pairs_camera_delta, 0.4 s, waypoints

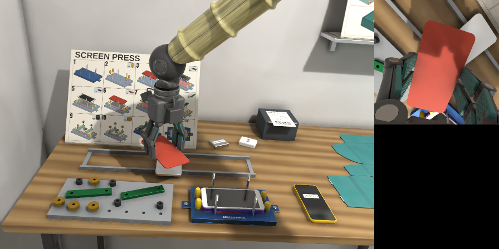R -61 60 836, -7 89 46, 85 -19 50, 72. Base. Camera 533, 7 -89 -46

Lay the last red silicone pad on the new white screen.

position x=+81 y=+29 z=-46 rotation rx=+1.4 ry=-26.0 rz=-13.3 grip=-10 | base forward=+0 left=+0 turn_left=+0.0
